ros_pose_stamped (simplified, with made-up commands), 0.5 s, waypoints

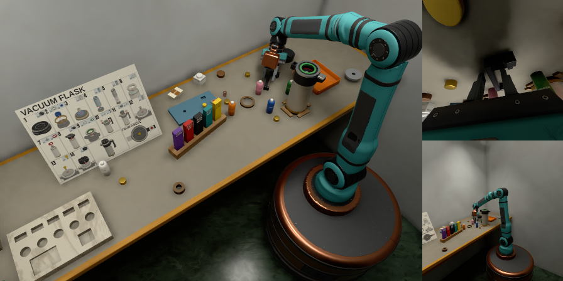R 569 82 17, -34 37 -87, -74 -68 0, 34. Camera -294 839 1017, 53 -28 -80, -46 -89 1
pose: {position: {x: 0.5688, y: 0.0817, z: 0.0168}, orientation: {x: -0.884, y: 0.389, z: 0.236, w: 0.104}}
gripper: {position: 0.0342}

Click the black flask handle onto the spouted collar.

pose: {position: {x: 0.5687, y: 0.0816, z: 0.0176}, orientation: {x: -0.884, y: 0.389, z: 0.236, w: 0.104}}
gripper: {position: 0.0002}
